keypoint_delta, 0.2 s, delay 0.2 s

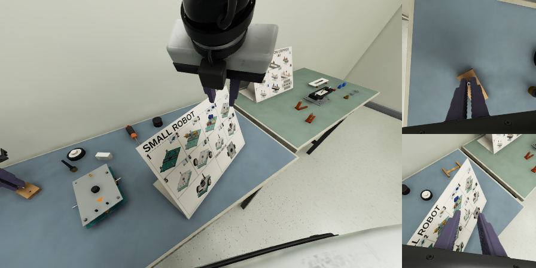R 50 168 283, 18 82 54, 95 0 -32, 36. L -677 484 209, 0 100 0, 64 0 77, 8. Base. Camera 1371, 0 72 70, 100 0 0

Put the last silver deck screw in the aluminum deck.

R500500500 L546448502494500494507500504 B500500500
